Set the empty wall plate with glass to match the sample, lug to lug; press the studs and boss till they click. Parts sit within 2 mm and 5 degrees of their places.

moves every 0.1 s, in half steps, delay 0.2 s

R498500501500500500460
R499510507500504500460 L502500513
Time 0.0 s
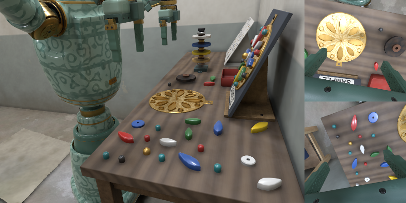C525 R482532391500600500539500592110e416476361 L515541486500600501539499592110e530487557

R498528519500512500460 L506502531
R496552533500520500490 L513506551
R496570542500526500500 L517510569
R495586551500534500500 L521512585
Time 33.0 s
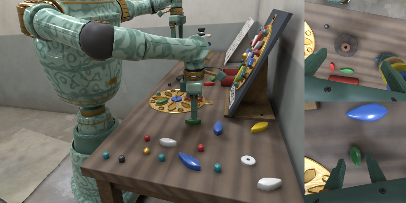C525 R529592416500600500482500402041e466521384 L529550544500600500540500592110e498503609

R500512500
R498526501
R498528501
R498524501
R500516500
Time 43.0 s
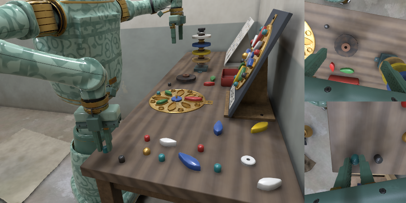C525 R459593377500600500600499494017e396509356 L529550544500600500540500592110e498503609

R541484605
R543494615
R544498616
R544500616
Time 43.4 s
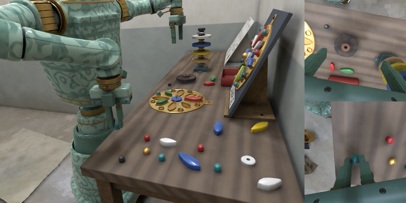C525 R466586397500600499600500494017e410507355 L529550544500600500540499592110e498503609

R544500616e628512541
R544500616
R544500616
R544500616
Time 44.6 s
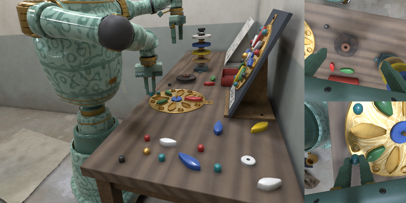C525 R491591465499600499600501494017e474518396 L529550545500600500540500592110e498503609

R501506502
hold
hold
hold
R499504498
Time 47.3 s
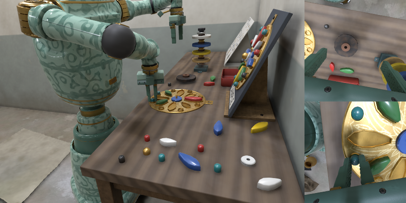C525 R492599466500600500600500494017e475524398 L529550545500600500540500592110e498503609

hold
R498498501
hold
hold
hold
R498498501
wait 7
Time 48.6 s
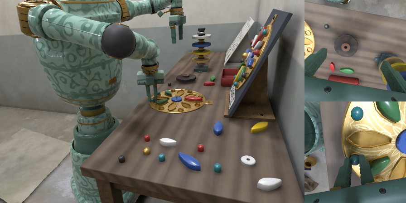C525 R492599466500600500600500494017e475524398 L529550544500600500540500592110e498503609

R498500501500500500510
R498500501500500500509
R500496500
R501476497
R498456492500502500500
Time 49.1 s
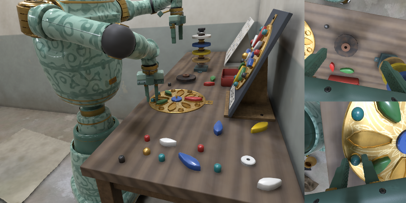C525 R491599466500600500600500494026e475524399 L529550545500600500540500592110e498503609

R497452466500504500500
R495458434500508500500
R492474404500510500500
R491488387500512500509
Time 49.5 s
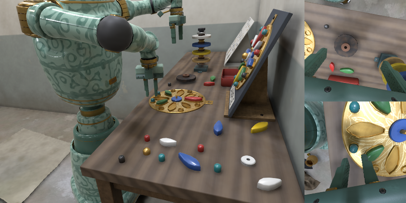C525 R491590461500600500600500492026e474519395 L529550545500600500540500592110e498503609

R489496379500512500500
R488500377498512501500
R489500379499512503500
R489500379498512501500
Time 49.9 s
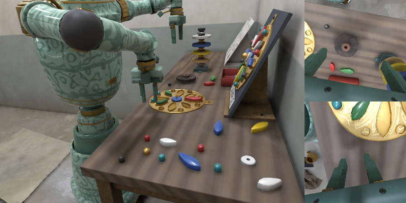C525 R490587436501600500599499483035e459513376 L529550544500600500540500592110e498503609

R491500383498512501500
R491502392500512500500
R492508409500510500500
R494512426498508501500
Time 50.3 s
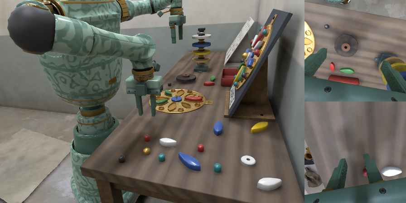C525 R488588410500600500597500474035e440510363 L529550544500600500540500592110e498503609

R496518449498506501500
R497522470
R498514487
R498504496
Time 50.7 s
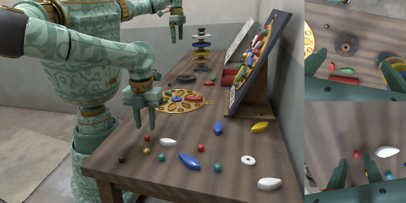C525 R487591395500600501595500468035e430510359 L529550544500600500540500592110e498503609

hold
hold
R501510502
R501522502
R501526502
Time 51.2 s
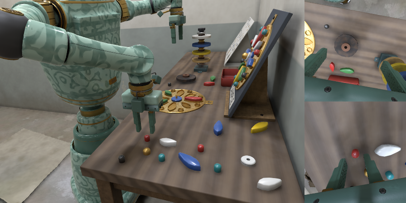C525 R487592394500600500595500468035e430511359 L529550544500600500540500592110e498503609

R501524502
R500516500
R498510501499502498473
R498506501
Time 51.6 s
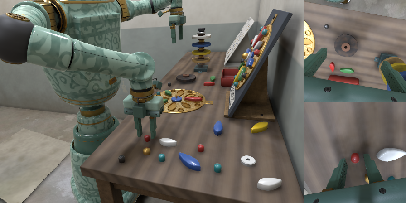C525 R488598394500600500595500469035e431514359 L529550544500600500540500592110e498503609

R499502498500500500500
hold
R500494500
R501476502
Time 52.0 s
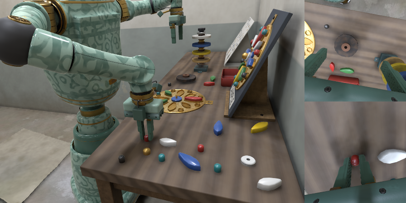C525 R487599394500600500595500468017e431515359 L529550544500600500540500592110e498503609

R503458507
R518448529
R536446552
R553464575
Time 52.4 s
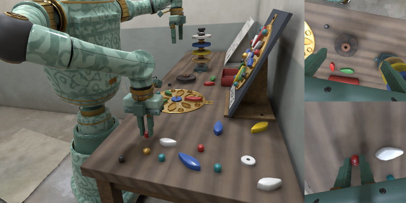C525 R488594395500600500595500468017e431512359 L529550544500600500540500592110e498503609

R567482594
R570494602
R570498602
R568502596
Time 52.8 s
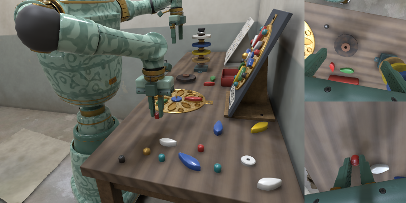C525 R499586411500600500595500468017e446510366 L529550544501600500540499592110e498503609

R562504590
R552514577
R541524558
R525530535
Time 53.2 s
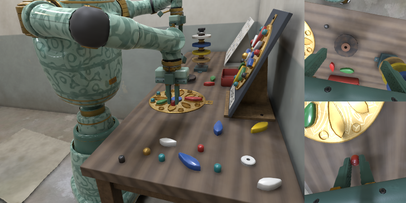C525 R513587432499600500595501468017e465513382 L529550544501600500540499592110e498503609

R512530516
R504518505
hold
hold
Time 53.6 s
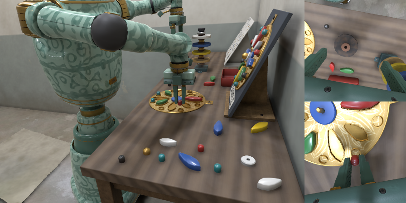C525 R519593441499600500595501468017e472517391 L529550544500600500540500592110e498503609

hold
R498502501
R500506500
R500508500
R500508500
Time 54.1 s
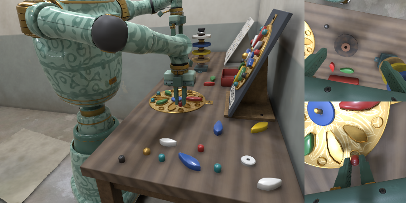C525 R519594442500600500595500468017e472518391 L529550544500600500540500592110e498503609

R499508498
R499508498
R500508500
R500508500
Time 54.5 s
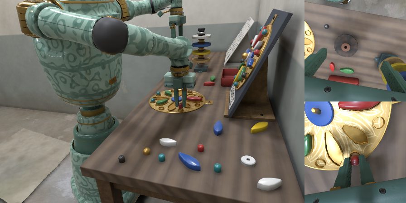C525 R520596441500600500595500468017e472519392 L529550545500600500540500592110e498503609

R498508501
R498510501
R500512500
R500510500
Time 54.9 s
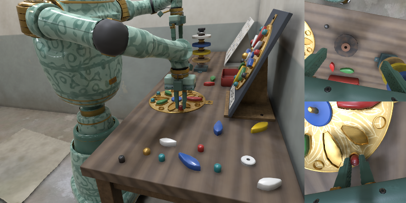C525 R520598441500600500595500468017e472520392 L529550545500600500540500592110e498503609

R500514500
R499516498
R499512498
R499508498
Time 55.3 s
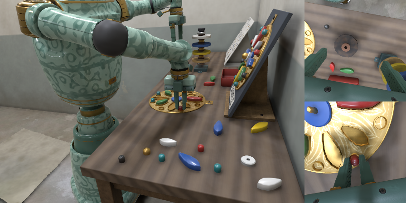C525 R520598441500600500595500468017e472521392 L528549545501600500540500592110e498503609

R499502498
R500498500
R500496500
R500494500
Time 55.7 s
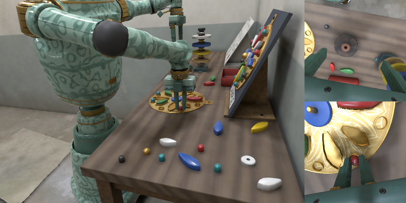C525 R520599441500600500595500468017e472521392 L529550545500600500540500592110e498503609

hold
hold
R498498501
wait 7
R500498500500500500510
R500498500500500500509
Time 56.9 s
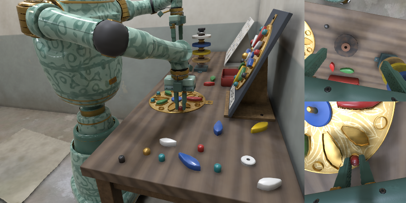C525 R520599441500600500595500468017e472521392 L529550544500600500540500592110e498503609

hold
hold
R497494499
R496474497
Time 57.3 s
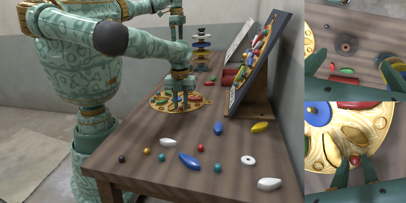C525 R520598442500600500595500468026e472521392 L529550544500600500540500592110e498503609

R496454486500502500500
R488452457500506500500
R476462425500508500500
R466478401500510500500
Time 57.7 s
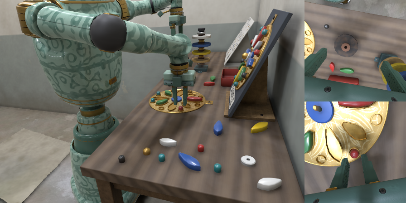C525 R519592439500600500594500467026e471517390 L529550545500600500540500592110e498503609

R464490386500512500509
R461498381501512502500
R461500379499512503500
R461500381498512501500
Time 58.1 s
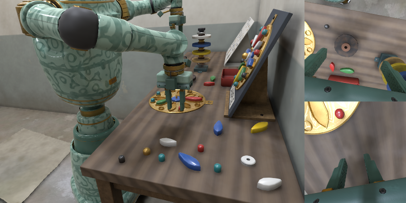C525 R512587416501600500591499459035e459512375 L529550544500600500540500592110e498503609

R462498383500512500500
R463500385500512500500
R465502393498512501500
R472508412498510501500
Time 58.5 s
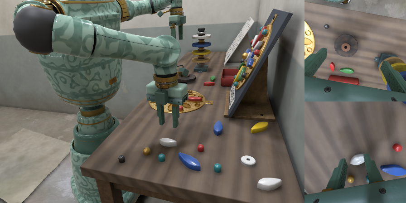C525 R504587390501600501587500451035e442511364 L529550544500600500540500592110e498503609

R478514431498508501500
R484520452
R490520474500502500500
R496512491
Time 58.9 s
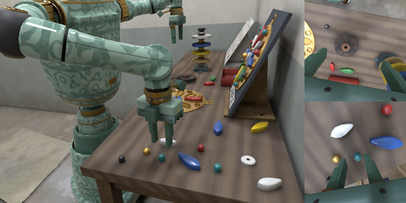C525 R499590372500600500584500445035e432511359 L529550544500600500540500592110e498503609

R499502498
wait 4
R499500503
hold
hold
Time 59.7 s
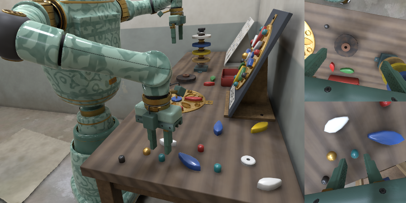C525 R498592369500600500583500445035e431512359 L529550544500600500540500592110e498503609

R500500500
R501510502
R499522503
R498526501
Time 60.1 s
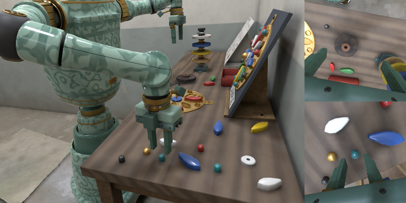C525 R498593370500600500583500445035e431512359 L529550544500600500540500592110e498503609

R500522500
R500516500
R500510500500500500473
hold
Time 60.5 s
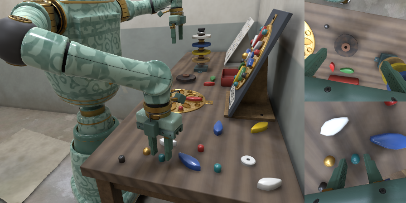C525 R498598370500600500583500445035e432515360 L529550544500600500540500592110e498503609

hold
R498500501
R498496501
R499476503
R504454509
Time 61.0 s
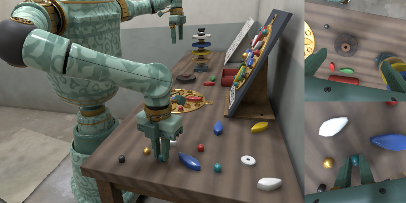C525 R498599370500600500583500445017e432515360 L529550544500600500540500592110e498503609

R519446535
R533448564
R547464590
R555484607
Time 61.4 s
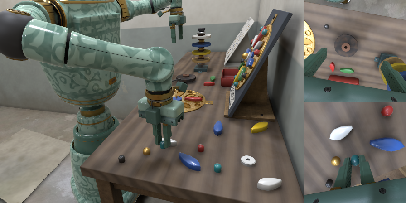C525 R501590375500600500583500445017e433512360 L529549544501600500540500592110e498503609

R558496614
R557498617
R557498615
R559498616499500498500
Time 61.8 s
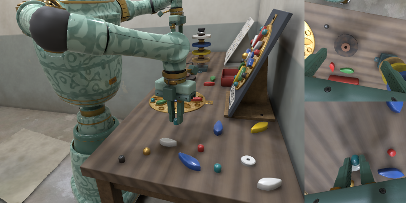C525 R513586399499600500583501445017e448511367 L529550544500600500540499592110e498503609

R559500616
R558500614
R557500610501500497500
R551504604
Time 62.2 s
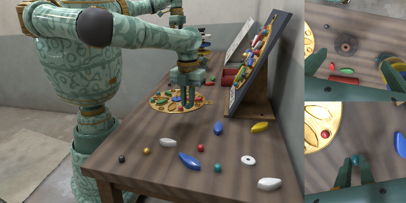C525 R525586425499600500583501445017e466513383 L529550544500600500540499592110e498503609

R543514586
R533522566
R521528541
R511528519
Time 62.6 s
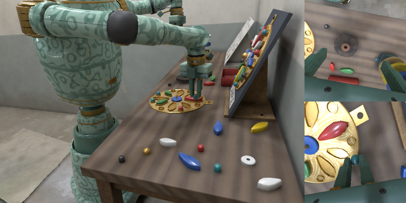C525 R536589446499600500583501444017e478516403 L529550545500600500540499592110e498503609

R504518505
hold
R499500498
hold
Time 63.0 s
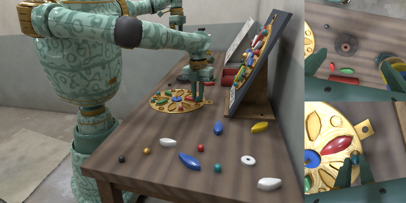C525 R538593451500600500583500445017e480520411 L529550544500600500540500592110e498503609

hold
hold
R499500498
R498500496
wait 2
R498498501
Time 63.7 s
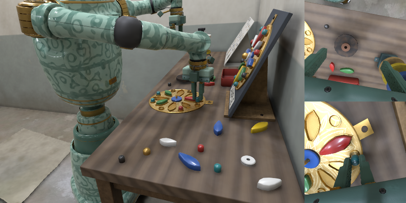C525 R538594450500600500583500445017e480520410 L529550545500600500540500592110e498503609

hold
R500502500
R500506500
R499508503
R498508501
R498508501
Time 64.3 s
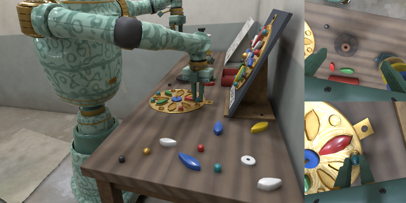C525 R538594450500600500583500444017e480520410 L529550544500600500540500592110e498503609

R500508500
R500508500
R500506500
R497506499
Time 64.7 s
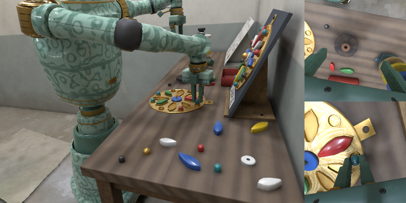C525 R538596450500600500583500444017e480522411 L529550544500600500540500592110e498503609

R497508499
R500510500
R500512500
R500516500
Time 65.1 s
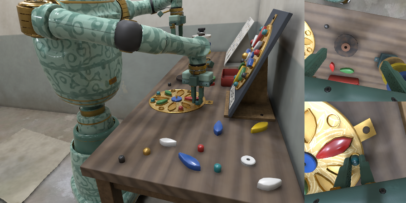C525 R538598450500600500583500445017e480523411 L529550545500600500540500592110e498503609

R497518499
R497514499
R497510499
R497506499
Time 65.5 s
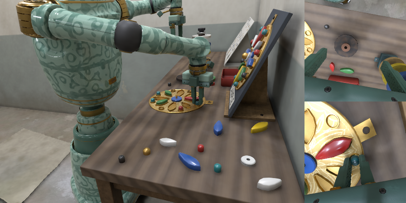C525 R538598450500600500583500444017e480523412 L528549545501600500540500592110e498503609

R499502498
R499498498
R499496498
hold
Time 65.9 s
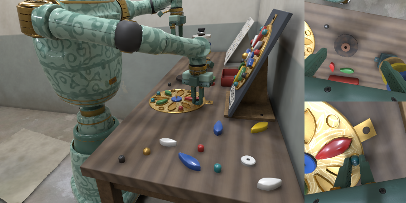C525 R538598450500600500583500445017e480523411 L529550545500600500540500592110e498503609

hold
R498498501
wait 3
R497498499500500500510
R497498499500500500509
hold
R500500500
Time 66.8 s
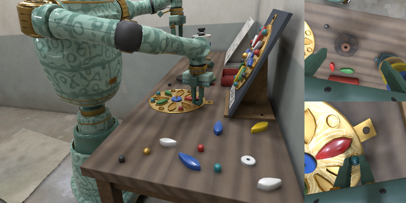C525 R538598450500600500583500444027e480523411 L529550544500600500540500592110e498503609

R500494500
R496474497
R490454489
R470452465
